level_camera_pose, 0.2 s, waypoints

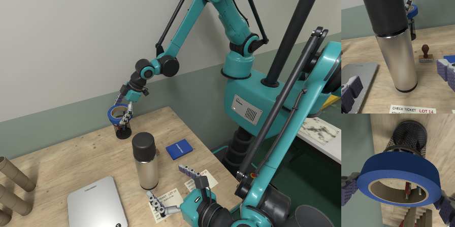R -240 503 582, -54 83 -15, 42 11 -90, 111. L -11 483 249, -64 34 69, 73 1 68, 116. Camera 645, 1 65 76, 100 -1 0
R440626396446583485542511410111 L497621312436534569573501568116

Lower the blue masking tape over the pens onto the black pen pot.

R440627396446580475542500409101
